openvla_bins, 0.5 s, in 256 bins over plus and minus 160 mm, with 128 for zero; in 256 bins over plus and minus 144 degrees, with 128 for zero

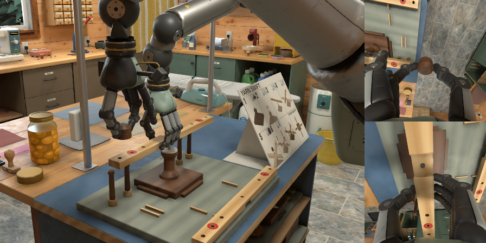R -62 51 1039, 1 95 32, 84 17 -52, 30, tips 0 -25 144, 23 23 147, 0 23 146, -23 23 147. L -121 11 773, -2 95 32, -48 27 -84, 27, tips 0 24 145, 23 -79 145, 0 -21 146, -23 -79 145. Base. Camera 548, 2 -95 -31

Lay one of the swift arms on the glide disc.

128 132 130 128 128 128 32 128 128 128 128 128 128 128 128 128 128 128 128 128 128 128 128 128 128 26 128 128 128 128 128 128 128 128 128 128 128 128 128 128 128
